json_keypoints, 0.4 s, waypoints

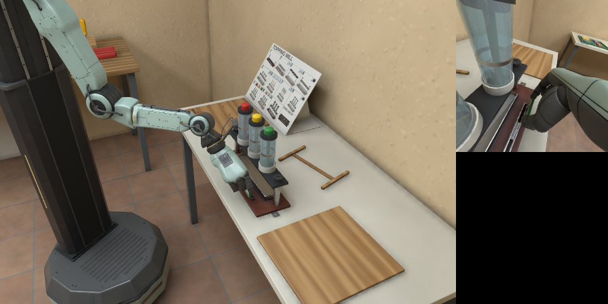R 684 180 68, 18 34 -92, 83 -55 -4, 29, tips 20 23 148, 19 88 150, 8 53 76, -13 51 68. Base. Camera 1184 -657 898, -46 67 -58, 83 55 -2
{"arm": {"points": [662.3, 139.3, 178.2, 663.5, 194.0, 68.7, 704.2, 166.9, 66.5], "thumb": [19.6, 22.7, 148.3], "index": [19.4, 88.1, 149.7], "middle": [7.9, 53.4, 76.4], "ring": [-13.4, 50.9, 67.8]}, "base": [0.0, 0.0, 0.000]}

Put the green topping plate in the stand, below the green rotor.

{"arm": {"points": [668.4, 146.4, 178.0, 673.2, 198.3, 68.6, 701.1, 179.8, 66.2], "thumb": [20.5, 39.2, 145.4], "index": [21.6, 72.9, 147.0], "middle": [7.9, 52.9, 76.7], "ring": [-13.4, 50.9, 67.7]}, "base": [-0.1, 0.0, 0.000]}
